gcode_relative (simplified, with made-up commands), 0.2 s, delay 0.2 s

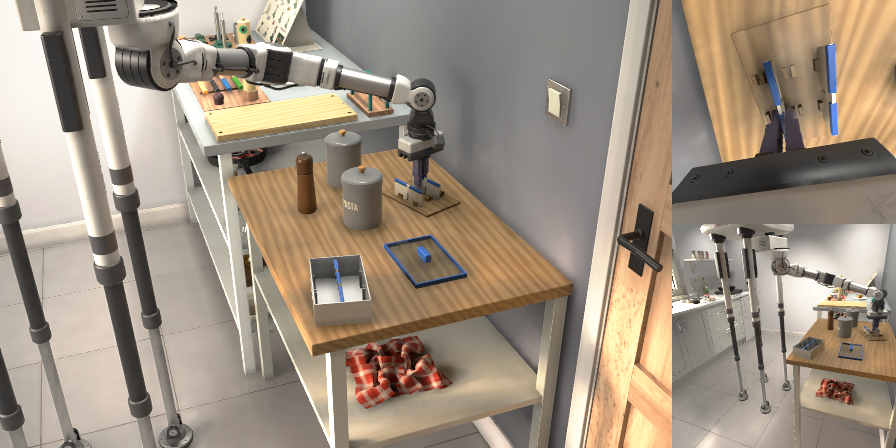R 831 201 38, 0 0 -100, -88 -47 0, 6. Base. Camera 416 -1481 864, 10 87 -48, 99 -14 -4

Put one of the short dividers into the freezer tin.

G91 G1 X-4.1 Y-20.8 Z33.8 A0.1 B-0.1 C0.9 S0.0
